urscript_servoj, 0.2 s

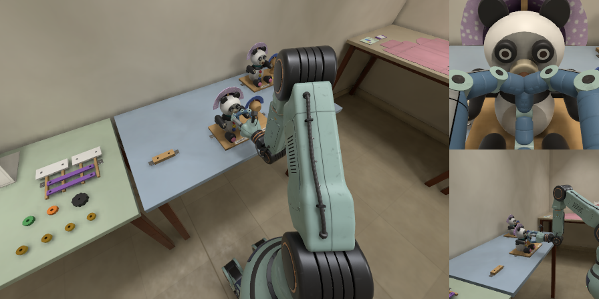R joints 30 45 125 150 90 -55, 541 -194 142, 100 1 1, 1 -87 -50, 0, tips 0 -6 131, 6 3 131, -5 3 131. Torso joints 273. Base. Head -31 52. Camera 34 171 676, 53 -32 -79, -51 -86 0
servoj([0.5270, 0.7779, 2.1885, 2.6159, 1.5706, -0.9610])
rq_move(255)
set_thumb([0.000, -0.006, 0.131])
set_index([0.006, 0.003, 0.131])
set_middle([-0.005, 0.003, 0.131])
set_torso([0.273])
set_base([0.000, 0.000, 0.0000])
set_head([-0.5402, 0.9078])

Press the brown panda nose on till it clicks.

servoj([0.5342, 0.7748, 2.2039, 2.6063, 1.5857, -0.9685])
rq_move(246)
set_thumb([0.000, 0.006, 0.123])
set_index([-0.011, -0.006, 0.118])
set_middle([0.012, -0.007, 0.117])
set_base([0.000, 0.000, 0.0003])
set_head([-0.5391, 0.9078])
